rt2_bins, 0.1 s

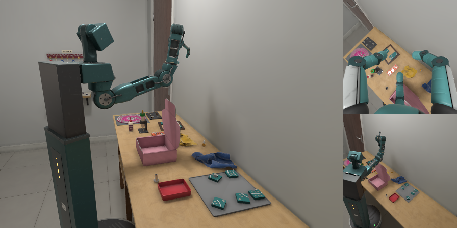R 628 -35 1363, 63 18 -76, -20 -90 -38, 66, tips 0 -42 152, 35 20 152, -35 20 153. Base. Camera -478 -973 1420, 71 64 -29, 68 -74 2

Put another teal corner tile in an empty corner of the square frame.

0 128 128 128 128 128 128 142 128 128 128 128 128 128 128 128 128 129 128 117
